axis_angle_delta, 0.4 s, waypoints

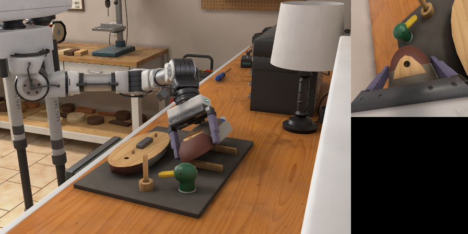R 899 15 1090, 54 -44 -72, -84 -20 -51, 107. Base. Camera 1457 -775 1508, -59 74 -33, 79 62 -1

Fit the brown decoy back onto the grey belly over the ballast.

position: -0.9 -0.2 1.0; rotation: 0.28 -0.96 0.02 13.5; gripper: 9.7
base: 0.0 0.0 0.0
